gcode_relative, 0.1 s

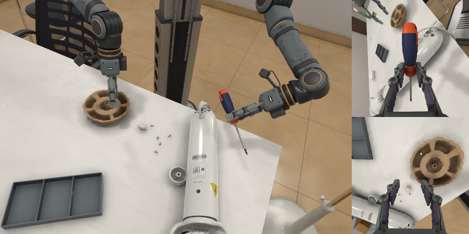R 328 -374 132, 19 -6 -98, -97 16 -20, 55. L 527 -39 159, -26 -70 -66, -29 71 -64, 27. Camera 916 -405 683, -61 27 -74, 32 95 9

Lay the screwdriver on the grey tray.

T1 G91 G1 X4.5 Y9.8 Z4.4 A1.8 B0.2 C-3.6 S55.0
T2 G91 G1 X0.0 Y0.0 Z0.0 A0.0 B0.0 C0.0 S0.0
